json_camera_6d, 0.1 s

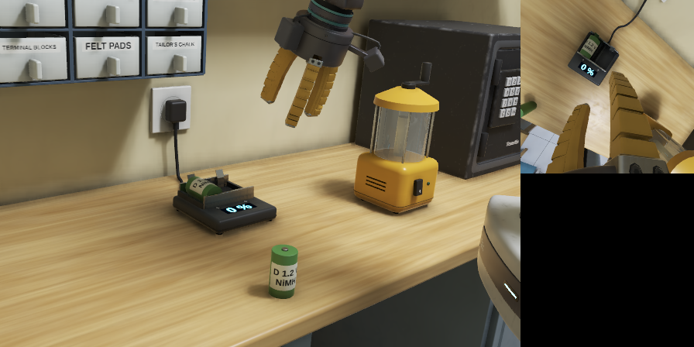R 46 -96 911, -33 81 48, 2 -51 86, 60. Camera 371, 6 -95 -31
{"arm": {"position": [0.046, -0.096, 0.911], "rotation": [-0.945, -0.294, -0.145, 0.025, -0.506, 0.862], "gripper": 0.060}}

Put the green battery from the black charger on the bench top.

{"arm": {"position": [0.005, -0.059, 0.901], "rotation": [-0.900, -0.149, -0.409, -0.265, -0.556, 0.787], "gripper": 0.059}}
